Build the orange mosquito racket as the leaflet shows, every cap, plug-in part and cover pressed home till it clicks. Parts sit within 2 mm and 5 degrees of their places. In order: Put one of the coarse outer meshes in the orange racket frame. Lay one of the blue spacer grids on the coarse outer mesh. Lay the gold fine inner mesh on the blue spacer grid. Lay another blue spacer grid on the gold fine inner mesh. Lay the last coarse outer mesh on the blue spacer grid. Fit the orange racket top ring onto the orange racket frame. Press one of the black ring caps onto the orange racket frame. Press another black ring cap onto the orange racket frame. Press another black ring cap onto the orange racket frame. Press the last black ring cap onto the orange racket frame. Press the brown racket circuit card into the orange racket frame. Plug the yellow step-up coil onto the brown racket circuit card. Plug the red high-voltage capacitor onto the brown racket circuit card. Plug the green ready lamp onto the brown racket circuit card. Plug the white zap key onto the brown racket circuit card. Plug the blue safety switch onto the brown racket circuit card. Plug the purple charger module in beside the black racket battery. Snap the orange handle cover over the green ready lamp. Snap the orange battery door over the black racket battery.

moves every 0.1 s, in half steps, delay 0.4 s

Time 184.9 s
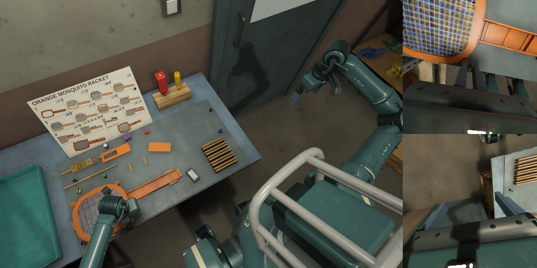C563 R608671379501600499413500451110e665646341 L439734275500600500587501549014e439664202

L500500500
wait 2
L500506500
L500512500
L500514500
L500512500
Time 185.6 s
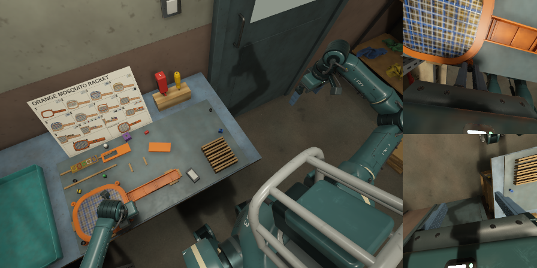C563 R608671379501600499413500451110e665646341 L438737273499600499587501549014e440664201

L500512500
L500514500
L500518500
L500520500
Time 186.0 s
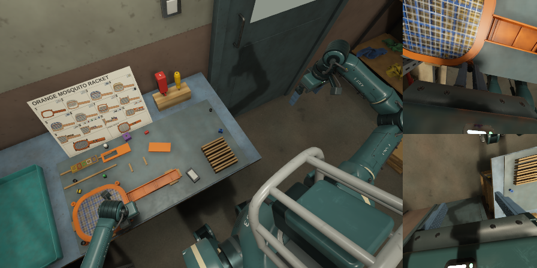C563 R608671379501600499413500451110e665646341 L438739273499600499587501549014e439664202

L500526500500500497500
L500530500
hold
hold
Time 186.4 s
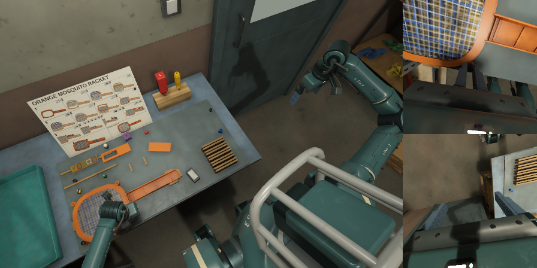C563 R608671379500600499413500451110e665646341 L438741273499600499587501549014e439665202

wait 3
L500520500
L500512500
L500502500
L500496500
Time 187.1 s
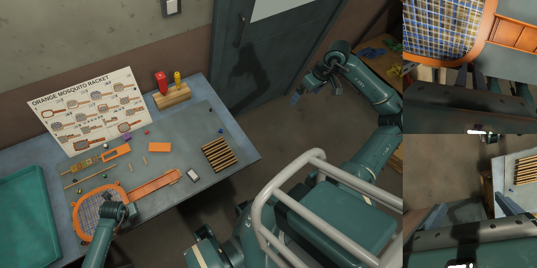C563 R609671379500600499413500451110e665646341 L438741273499600500587501550014e439665202

L500494500
hold
hold
hold
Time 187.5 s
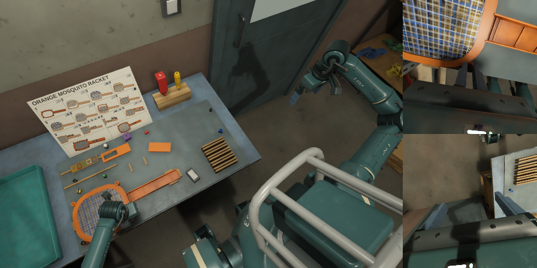C563 R608671379501600499413500451110e665646341 L438741273500600499587500549014e439665202

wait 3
L500502500
L500504500500500500510
L500504500500500500508
hold
hold
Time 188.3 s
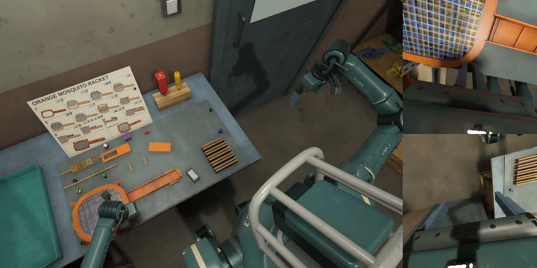C563 R608671379501600499413500451110e665646341 L438740273500600499587500549014e439665202

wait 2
L500486500
L500470500
L500462500
L500462500
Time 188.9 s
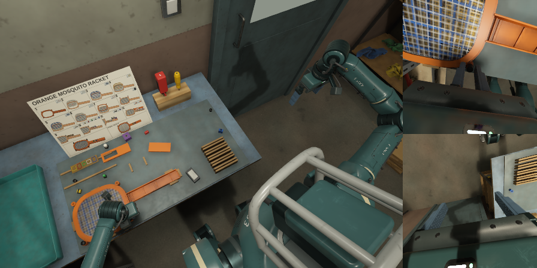C563 R608671379501600499413500451110e665646341 L438741273500600499587500549022e439665202

L500476500
hold
hold
B501500499
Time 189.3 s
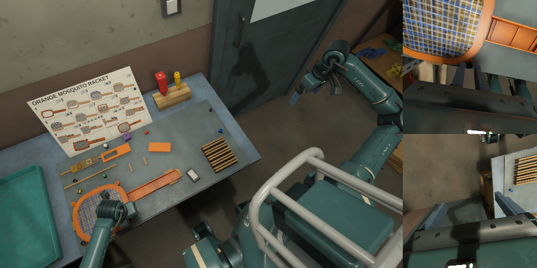C563 R608671379501600499413500451110e665646341 L438735273500600499587500549022e440664201

B509499493
B523496481
B538493469
B548491460
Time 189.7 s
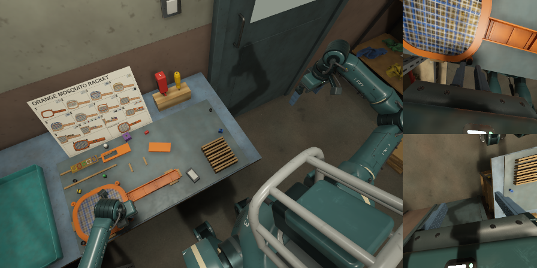C563 R608671379501600499413500451110e665646341 L438732273500600499587500549022e440663200

B551490458
B548491461
B538493469
B524495480
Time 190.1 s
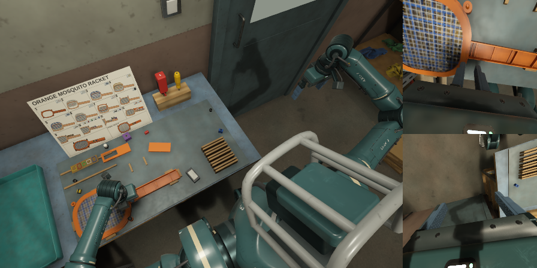C563 R613671387501600499410500457110e666646344 L436732293500600500590500543022e435663216

hold
hold
hold
hold
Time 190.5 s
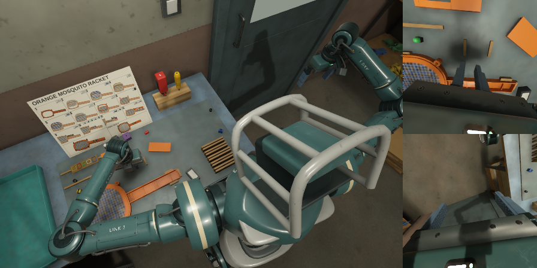C563 R622671400500600499406500467110e671646352 L436733326500600499594500533022e425663251

hold
hold
hold
hold
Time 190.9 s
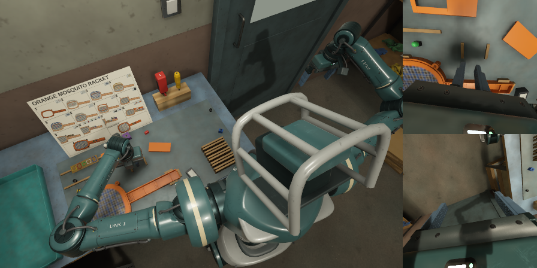C563 R623671400500600499406500467110e671646353 L437732327500600499594500533022e425663255

L524496521500498500506
L546490544
L564490564500496500500
L575494572
L580496573500496500500
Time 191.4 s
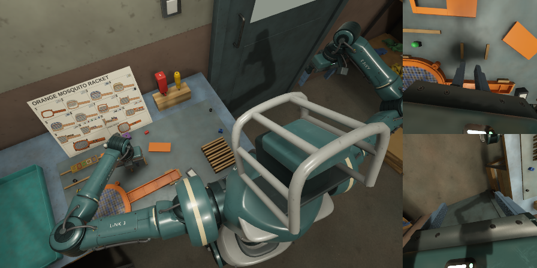C563 R623671400500600499405500467110e671646353 L437732327500600499594500533022e425663255

L580494573500494500500
L580496576500494500500e521518606
L580496576500496500500
L580498576500496500500
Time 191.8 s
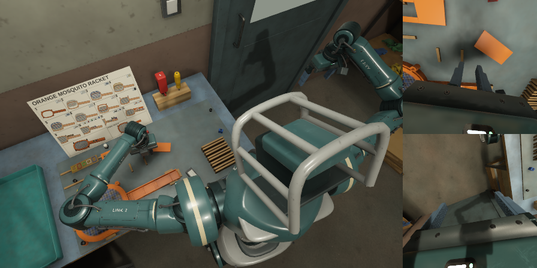C563 R623671400501600499405500467110e671646353 L452731342500600499593500536028e424668271

L580500576500496500500
L578500575502496501500
L581502575503496500500
L581504575501494498500
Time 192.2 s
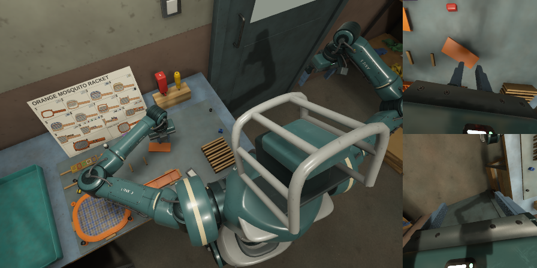C563 R623671400501600499405500467110e671646353 L469730359500600499592500539028e428673294

L580504576500494500500
L580504576
L580506576502496501500
L578508575503494500500
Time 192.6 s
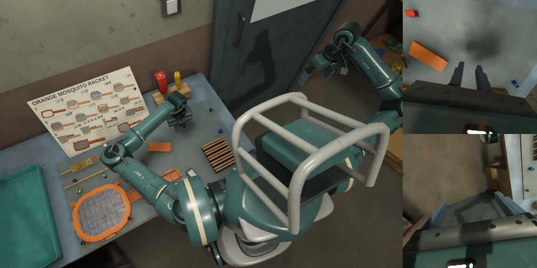C563 R623671400501600499405500467110e671646353 L486730376500600499591500542028e439676315

L580508576
L577508574501496498500
L571512569502496501500
L551524551
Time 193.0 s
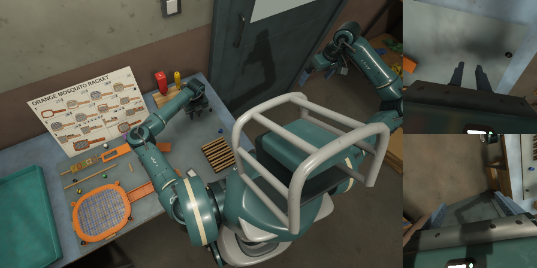C563 R623671400501600499405500467110e671646353 L503732393499600499589501546028e457677333

L528530530503498500500
L510522513
L502508504
L499502502
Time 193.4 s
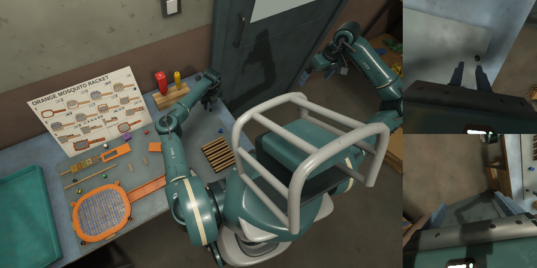C563 R623671400501600499405500467110e671646353 L519734409499600499587501549028e480676344

hold
hold
hold
L500516500
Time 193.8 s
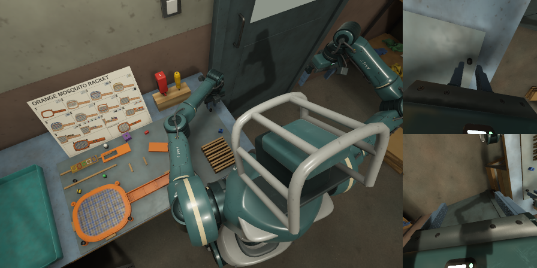C563 R623671400500600499405500467110e671646353 L521738411500600500587501549028e487677346

L500532500
L500532500
L499524502
L500520500
L500518500
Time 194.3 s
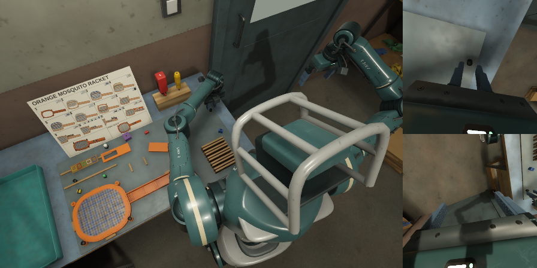C563 R623671400500600499405500467110e671646353 L521740411500600500587501549028e487677345

hold
hold
L500500500498500499472
hold
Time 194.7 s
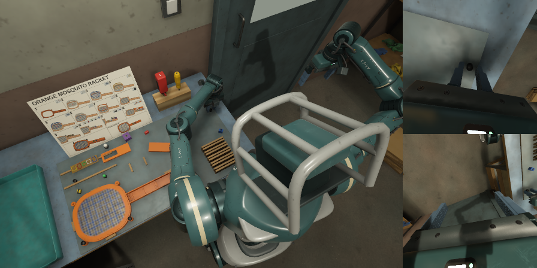C563 R623671400500600499405500467110e671646353 L521746411500600500587501549028e489680345

hold
hold
hold
hold
